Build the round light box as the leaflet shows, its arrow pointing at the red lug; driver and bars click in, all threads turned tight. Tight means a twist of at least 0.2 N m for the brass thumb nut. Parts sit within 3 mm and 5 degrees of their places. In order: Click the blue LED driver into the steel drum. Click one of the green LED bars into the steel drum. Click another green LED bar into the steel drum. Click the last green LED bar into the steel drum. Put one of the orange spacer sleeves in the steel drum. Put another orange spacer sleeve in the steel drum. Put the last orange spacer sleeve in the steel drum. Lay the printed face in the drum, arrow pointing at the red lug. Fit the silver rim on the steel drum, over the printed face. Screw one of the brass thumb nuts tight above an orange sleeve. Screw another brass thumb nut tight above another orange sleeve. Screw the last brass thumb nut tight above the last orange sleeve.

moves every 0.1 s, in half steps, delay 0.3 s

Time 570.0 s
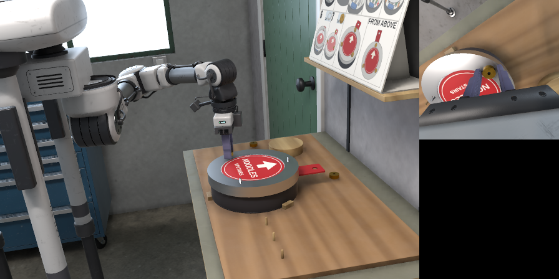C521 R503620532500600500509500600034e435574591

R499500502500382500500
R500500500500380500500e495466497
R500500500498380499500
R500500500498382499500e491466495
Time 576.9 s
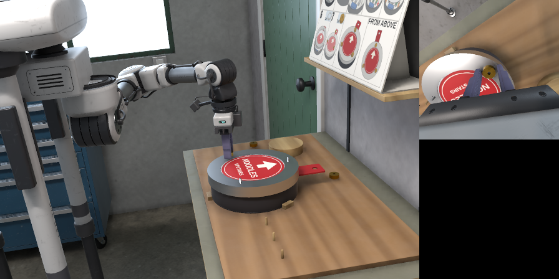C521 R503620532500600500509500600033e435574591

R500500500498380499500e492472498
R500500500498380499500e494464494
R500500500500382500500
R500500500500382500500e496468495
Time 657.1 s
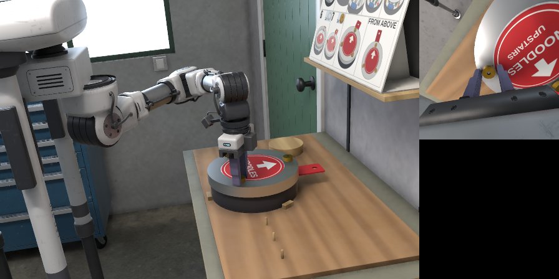C521 R508621491500600500535500594034e477575575

R500500500500380500500
R500500500500380500500e493468501
R500500500500382500500
R500498500500382500500e493470501
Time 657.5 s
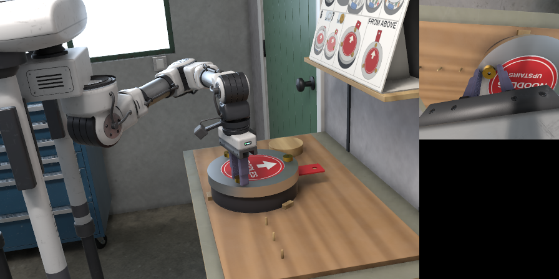C521 R508621491500600501451499587034e476569575

R500500500498382499500e489464499
R500500500500382500500
R500500500500382500500
R500500500500382500500e491464495
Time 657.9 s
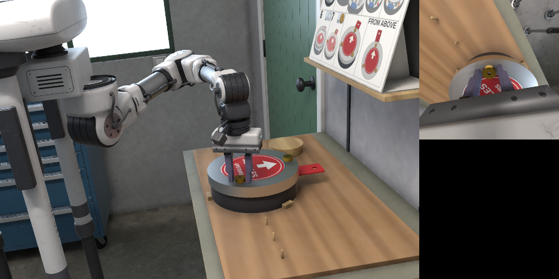C521 R508621491499600500402499519034e475563575

R500500500500380500500
R500498500498380499500e488458493
R500500500498382499500e494486499
R500500500500382500500e499500502
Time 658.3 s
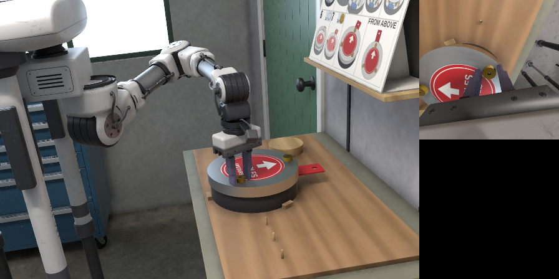C521 R508621491499600500422500437034e473556574

R500500500500382500500
R500500500500382500500e501504503
R500500500498382499500
R500500500498382499500e499502502
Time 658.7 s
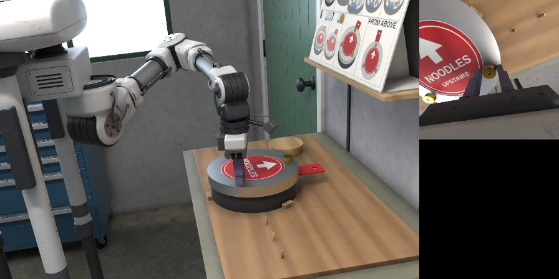C521 R508621491500600500499500400034e472551573

R500500500500380500500e500500500
R498500499499388502500
R500500500500430500500
R502500501500474500500
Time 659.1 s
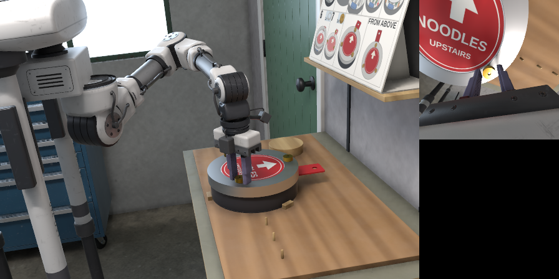C521 R508621491500600500576500435034e472551573

R500500500
hold
R500500500500500500480
hold
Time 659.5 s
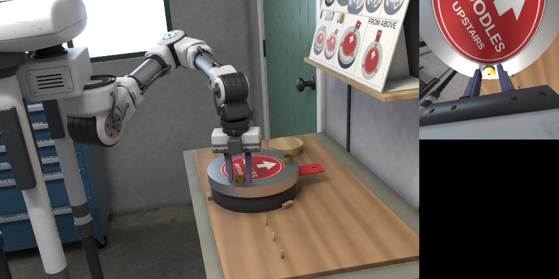C521 R508621491500600500598500482034e471549573

hold
hold
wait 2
R500500500500508500500
R500500500500550500500
